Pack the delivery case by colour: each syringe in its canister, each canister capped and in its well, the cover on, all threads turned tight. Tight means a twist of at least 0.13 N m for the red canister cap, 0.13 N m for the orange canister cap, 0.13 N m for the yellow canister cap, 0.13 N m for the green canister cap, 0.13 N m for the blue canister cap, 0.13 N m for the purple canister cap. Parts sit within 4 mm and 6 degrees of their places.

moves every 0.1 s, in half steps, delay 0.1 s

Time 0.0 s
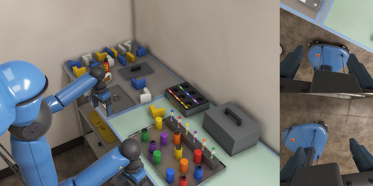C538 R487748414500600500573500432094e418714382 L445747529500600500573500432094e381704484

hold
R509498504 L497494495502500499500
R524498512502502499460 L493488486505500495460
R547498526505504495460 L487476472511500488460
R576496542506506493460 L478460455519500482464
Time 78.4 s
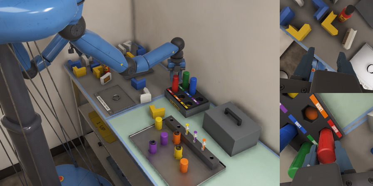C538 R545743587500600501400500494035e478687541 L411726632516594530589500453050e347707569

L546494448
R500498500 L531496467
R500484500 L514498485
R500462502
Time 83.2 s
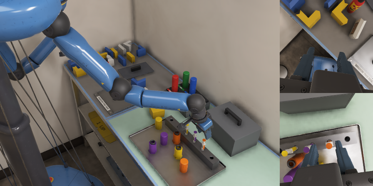C538 R567738476529594518552500415038e475684491 L398724623514594531591500459050e332707566

R503554497498498500500
R497566497498498500479
R496558499
R500540500
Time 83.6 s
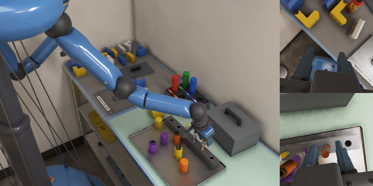C538 R569751475528594518553500415038e478681490 L400724623514594531591500459050e333707566

R502522500
hold
hold
hold
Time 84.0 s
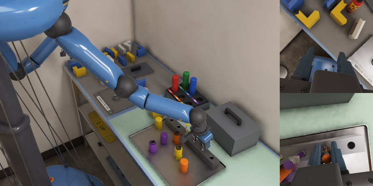C538 R569756475528594518553500415020e479679490 L400724623514594531591500459050e333707566

hold
R500498500500500500495
hold
hold
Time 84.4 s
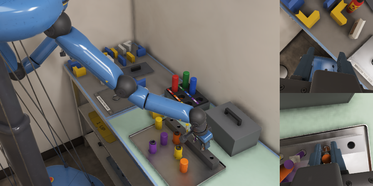C538 R569756475528594518553500415020e479679490 L399724623514594531591500459050e333707566

R500500500
hold
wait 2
R498498501
hold
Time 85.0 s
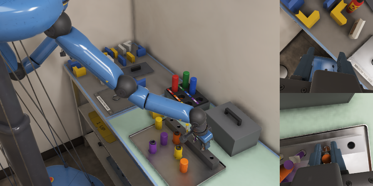C538 R569756475528594518553500415020e479679490 L400724623514594531591500459050e333707566

hold
R500500500
hold
R500490500
R500472500
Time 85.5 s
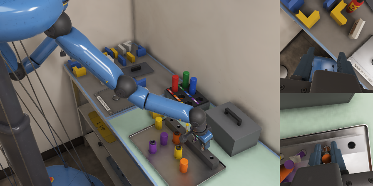C538 R569756475528594518553500415020e479679490 L400724623514594531591500459050e333707566

R500448500
R498422501
R495410503
R490414508
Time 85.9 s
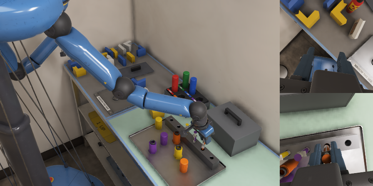C538 R569745475529594518553500415020e476682491 L400724623514594531591500459050e333707566

R471430526502496500500
R442452551502490500500
R426476562500486502500
R429496558500488502500
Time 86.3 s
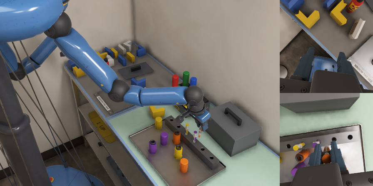C538 R562730481528594519556500417020e470688494 L400724623514594531591500459050e333707566

R431518559500488502500
R426538564501488502500
R439546553502490500500
R466542528500494500500
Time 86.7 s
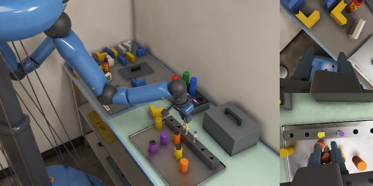C538 R546733495525594521563500423020e456698501 L400724623514594531591500459050e333707566

R487530511500496500500
R497516503
R500504500
hold
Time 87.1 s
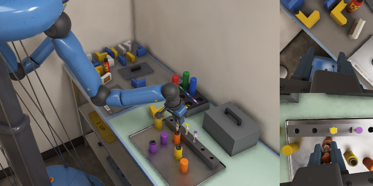C538 R541739499525594522566500425020e450701503 L400724623514594531591500459050e333707566

hold
R496500501500500498500
R494502500501500496500
R496512501
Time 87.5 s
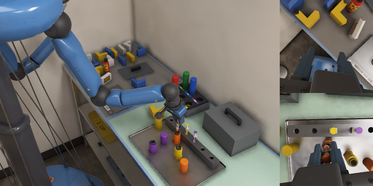C538 R541739499525594522566500425020e450702504 L400724623514594531591500459050e333707566

R498522501
R498532500
R500540500
R500546500
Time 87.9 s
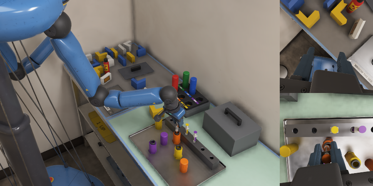C538 R540744499526594522566500425020e448702504 L400724623514594531591500459050e333707566

R500550502
R500538502
R500524500500500498518
R498510500
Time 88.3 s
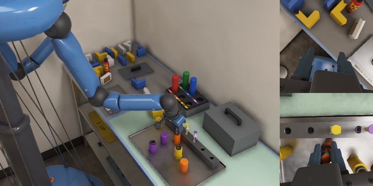C538 R540754499526594522566500425020e447703504 L400724623514594531591500459050e333707566

hold
R500502500
hold
hold
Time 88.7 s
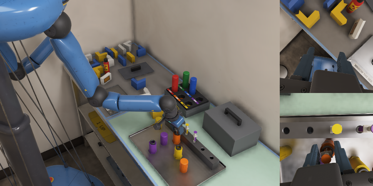C538 R540755499527594523566499425038e446703504 L399724623514594531591500459050e333707566

hold
hold
hold
hold
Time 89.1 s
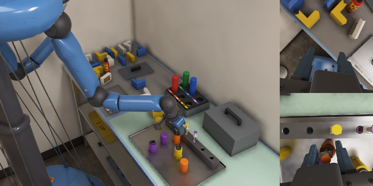C538 R540755499527594523566499425038e447703504 L400724623514594531591500459050e333707566

R500496500
R500484500
R500468500500500500512
R500446500
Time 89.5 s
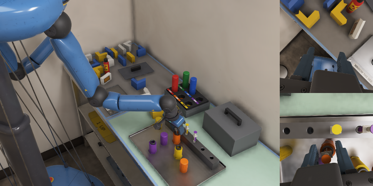C538 R540754499527594523566499425038e447703504 L400724623514594531591500459050e333707566

R499432496500500502500
R500444475497496505500
R502468451492488508500
R504498420488482514500
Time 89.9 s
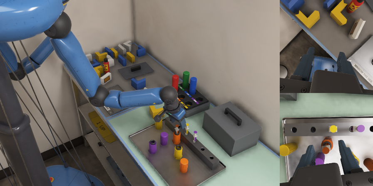C538 R540742497525594522567499426050e449702503 L399724623514594531591500459050e333707566

R506520394483478518500
R505530384479474517500
R503530385479474517500
R502532393480476515500
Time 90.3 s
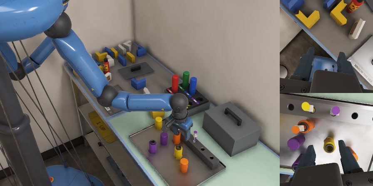C538 R541744476511599513578500438050e460695495 L400724623514594531591500459050e333707566

R503534406481478512500
R502534436486486507500
R502528468491494502500
R501516488496498501500
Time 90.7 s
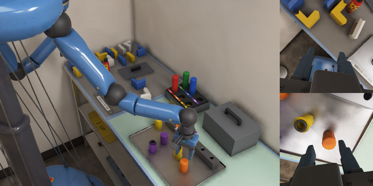C538 R542752456500600502587501451050e469688488 L400724623514594531591500459050e333707566

hold
hold
hold
hold
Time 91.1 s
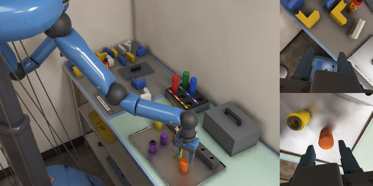C538 R542754454500600500587500451050e470687487 L400724623514594531591500459050e333707566

R501512502
R501526502
R500540502500498498500
R500550500500498498476
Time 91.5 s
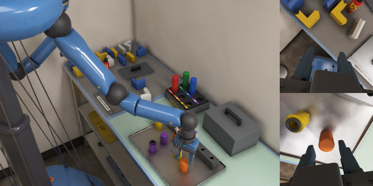C538 R542756455500600500587500451050e470686487 L400724623514594531591500459050e333707566

R500544500
R500528500
R500514500
R500504500
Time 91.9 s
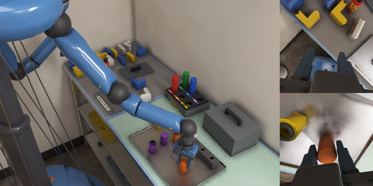C538 R542766455500600500588500452036e472685486 L400724623514594531591500459050e333707566

hold
hold
hold
hold
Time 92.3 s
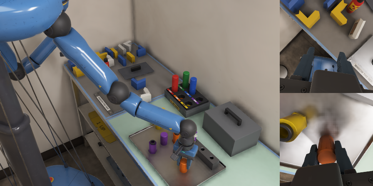C538 R542766455500600500588500452036e472684486 L399724623514594531591500459050e333707566

hold
R500488500
R500470500500496500500
R500448500500480500500
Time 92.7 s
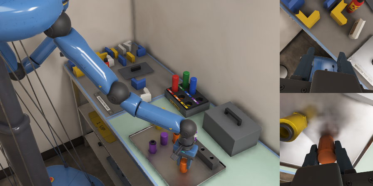C538 R542766455500600500588500452036e471685486 L399724623514594531591500459050e333707566

R499432506500462500500
R497420526500438500500
R493418550500416500500
R491428574500404500500
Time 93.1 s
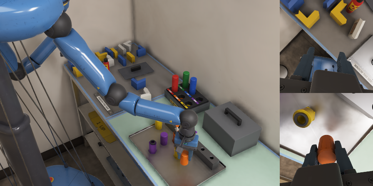C538 R542751457501600500598499480036e468688489 L400724623514594531591500459050e333707566

R492440597500400502500
R493452610500402502500
R492462612502404500500
R490472605502406500500
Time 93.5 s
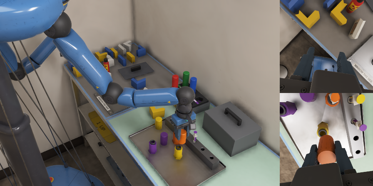C538 R540738477500600500586500551036e464693498 L400724623514594531591500459050e333707566

R491482593502414500500
R494496563502436500500
R496508530500460500500
R499510510500482500500
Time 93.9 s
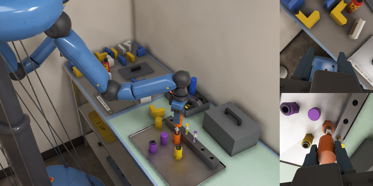C538 R538734496500600501540500592036e462696506 L400724623514594531591500459050e333707566

hold
hold
hold
R496508499
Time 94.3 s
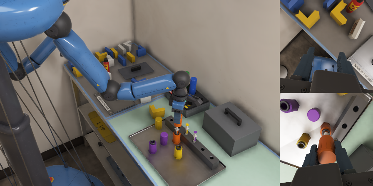C538 R539735497500600501532500595036e462696506 L400724623514594531591500459050e333707566

R494520499499500498500
R496536499
R500544500
R500542500
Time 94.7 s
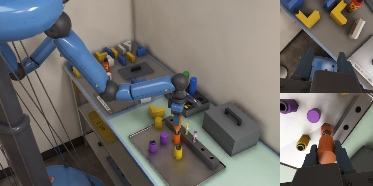C538 R538740497501600500532500595036e460697506 L400724623514594531591500459050e333707566

R500532500
R498524501
R498518501500502498500
R500510500500514500500
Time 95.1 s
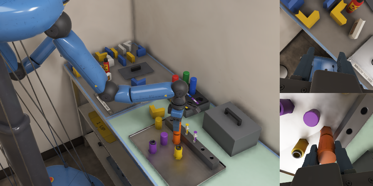C538 R538748497501600500532500595036e458698507 L400724623514594531591500459050e333707566

R500502500500532500500
R500502500500560500500
R500502500500586500500
R500502500500600500500
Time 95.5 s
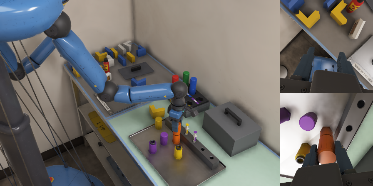C538 R538749497501600500556500583036e458698507 L399724623514594531591500459050e333707566

R500502502500606500500
R500502502498608500500
R502502500500608500500
R502502500500610500500
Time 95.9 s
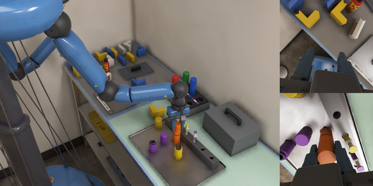C538 R538749498500600499596500529036e459698507 L400724623514594531591500459050e333707566

R502502500500610500500
R500502500500608500500
R500502500500608500500
R500502500500608500500
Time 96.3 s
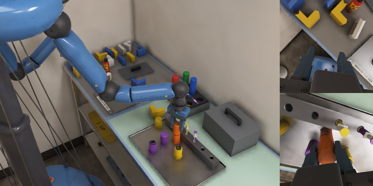C538 R538750498500600499580500440036e459697507 L399724623514594531591500459050e333707566

R502502500500608500500
R502502499500608500500
R500502498500608500500
R500502498500604500500
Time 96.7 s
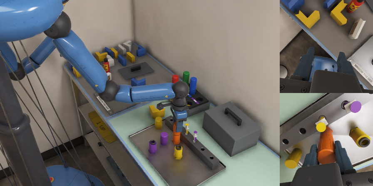C538 R538750497499600500511500401036e460697507 L399724623514594531591500459050e333707566

R500502500500594500500
R500502500500570500500
R500500498500544500500
R500484498500522500500
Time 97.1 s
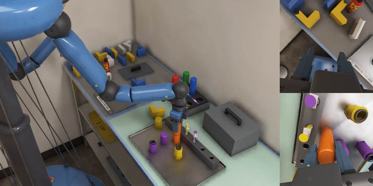C538 R538750497499600500449500414036e460697506 L399724623514594531591500459050e333707566

R500464500
R502438500500494500500
R501426502500480500500
R501430513500450498500
